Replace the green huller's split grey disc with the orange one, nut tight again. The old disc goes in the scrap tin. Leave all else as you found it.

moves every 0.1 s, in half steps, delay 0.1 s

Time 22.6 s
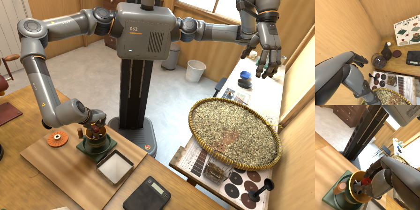C542 R457670381502600500528500596018t517531623i525565624m506566624r487542557e403589413 L596573390500600501480499598096t517513622i529394623m506393625r482393621e625577481

R504500500498380502500
R504500502500378502500
R504500502498378502500
R504500502498378502500
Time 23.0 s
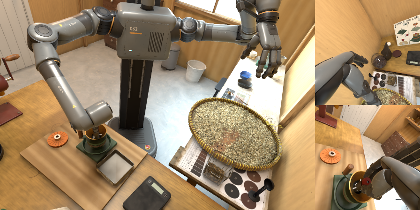C542 R457670381501600500443500582018t518531623i525565624m506566624r487542557e413586407 L596573390500600501480499598096t517513622i529394623m506393625r482393621e625577481

R504500502498378502500e514464494
R504500502498378502500
R504500502498378500500
R502500502498378500500
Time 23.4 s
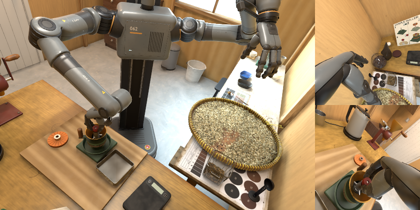C542 R458669381500600500400500507018t517531623i525565624m506566624r487542557e413578407 L596573390500600501480499598096t517513622i529394623m506393625r482393621e625577481

R502500504498378500500e463456529
R500500504498378500500
R500500504500380500500
R498500504500380500500
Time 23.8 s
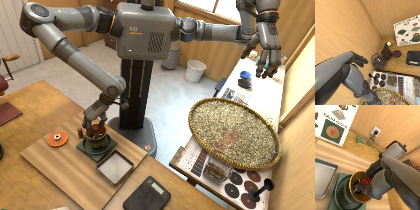C542 R458670381500600500433500426018t517531623i525565624m506566624r487542557e402570416 L597573390500600501481499598096t517513622i529394623m506393625r482393621e625577481

R498500504498380500500e427470582
R498500504498388500500
R496500502500400500500
R496500502500418500500t501518494i499491497m500491497
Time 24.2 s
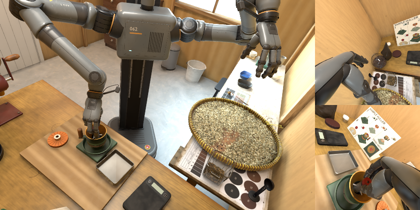C542 R458670382499600500511500401018t517531623i525565624m506566624r487542557e389565432 L596573390500600501481499598096t517513622i529394623m506393625r482393621e625577481

R498498500500454498500t500504499i500498499m500498499
R498498500500484498500t500499500i500501500m500501500
R500500500t500499500i500501500m500501500
R500500500t500498500i500501500m500501500
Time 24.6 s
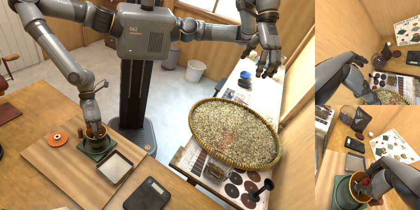C542 R458669382500600499541500409022t517529623i525567625m506568624r487542557e387565436 L596573390500600501480499598096t517513622i529394623m506393625r482393621e625577481

R500500500502500500500t500498500i500502500m500502500
R500500500502512500500t500494500i500505500m500505500r500499502
R500502498502550500500m500506500r500499505
R502502496500588500500m500502500r500498506
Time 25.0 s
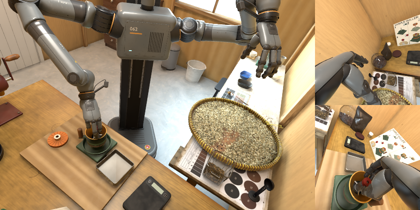C542 R458670382500600501533501406029t517525623i526570625m506572625r487541558e388565434 L596573390500600501480499598096t517513622i529394623m506393625r482393621e625577481

R504500496500610500500r500499506
R504498496500618502500t500499501r500500505e569520412
R502500496500620502500r500500503
R500500496500622502500
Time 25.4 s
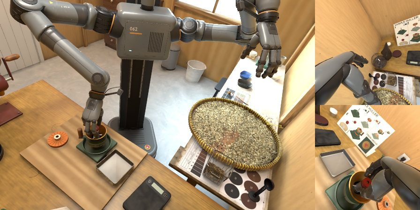C542 R458669381501600501456501410034t517522623i526572625m506572624r487540566e400570417 L596573390500600501480499598096t517513622i529394623m506393625r482393621e625577481

R500500500502624502500
R500500500502622502500
R498500500502622502500e547538467
R498500500502622502500
